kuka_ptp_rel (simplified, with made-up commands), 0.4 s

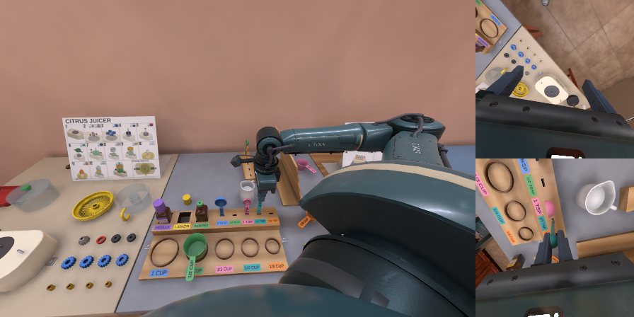R joints 68 86 -77 132 -97 84 -6, 310 -332 146, 0 0 -100, 80 -60 -1, 12. L joints 126 60 -99 96 -69 111 -142, 420 332 401, -1 0 -100, 0 100 0, 110. Torso joints 485. Base. Head -40 38. Camera 96 -55 566, 61 -50 -61, -64 -77 0

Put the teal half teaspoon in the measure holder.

R: PTP_REL {A1 -0.97, A2 -0.32, A3 -0.72, A4 0.52, A5 -2.15, A6 -0.81, A7 0.76}
R: GRIP(0.0)
